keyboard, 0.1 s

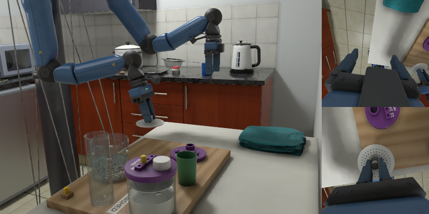R -54 326 1119, 26 96 -14, -46 0 -89, 20. L 221 188 1353, 0 100 0, -44 0 -90, 94. Base. Camera 456, -1 25 97, 100 4 0

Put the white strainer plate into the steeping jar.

R> r3 x20 L> r3
